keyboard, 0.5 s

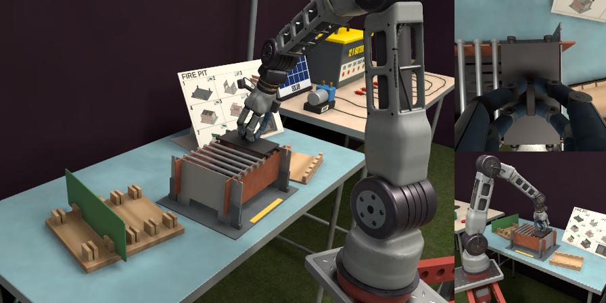R 93 508 1219, -24 96 16, 58 1 81, 5, tips 18 -10 146, 18 11 146, -18 11 146, -18 -10 146. Base. Camera 681, 3 42 91, 100 -6 0

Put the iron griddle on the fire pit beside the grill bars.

> f7 x5
